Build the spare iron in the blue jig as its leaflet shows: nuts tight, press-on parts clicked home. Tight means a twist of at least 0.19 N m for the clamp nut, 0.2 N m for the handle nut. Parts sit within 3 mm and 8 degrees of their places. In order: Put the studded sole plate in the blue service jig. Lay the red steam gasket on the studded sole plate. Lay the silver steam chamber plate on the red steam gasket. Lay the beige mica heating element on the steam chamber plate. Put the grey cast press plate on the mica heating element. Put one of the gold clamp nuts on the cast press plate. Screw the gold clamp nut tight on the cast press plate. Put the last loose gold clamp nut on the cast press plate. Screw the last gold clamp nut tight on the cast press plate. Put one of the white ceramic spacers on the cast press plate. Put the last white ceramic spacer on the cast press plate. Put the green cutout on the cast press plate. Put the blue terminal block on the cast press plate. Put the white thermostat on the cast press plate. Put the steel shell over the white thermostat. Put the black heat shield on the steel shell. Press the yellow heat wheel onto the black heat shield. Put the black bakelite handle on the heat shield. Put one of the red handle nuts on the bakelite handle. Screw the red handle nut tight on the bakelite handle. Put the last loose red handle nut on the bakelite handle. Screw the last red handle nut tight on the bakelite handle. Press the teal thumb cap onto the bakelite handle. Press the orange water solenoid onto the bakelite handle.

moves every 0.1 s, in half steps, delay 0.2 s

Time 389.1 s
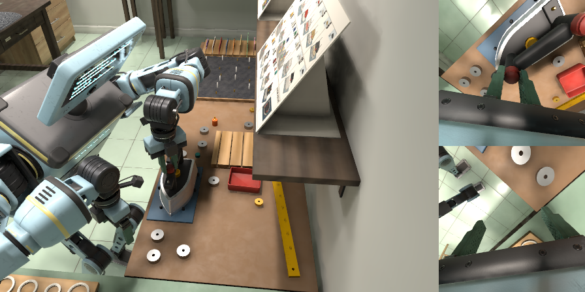C541 R430689385500600500576500435097e379646328 L461678432500600500597500526025e478631506

L500498496497614501500
L498498495497614501500
L498498495499612502500e506522492
L498498495499612502500
L497498497499612502500e505520493
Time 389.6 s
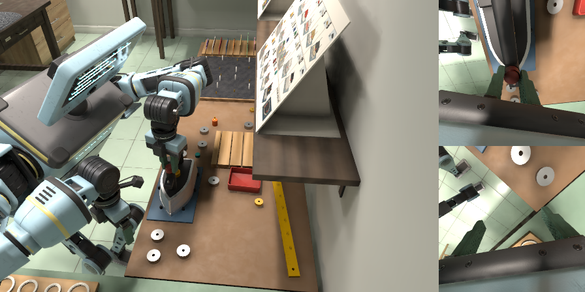C541 R430689385500600500576500435097e379646328 L462678432500600500571500430025e480637505

L497498497499614502500
L496498498500614500500e502514494
L496498498500614500500
L496498498500612500500
L496498500500612500500e502514494
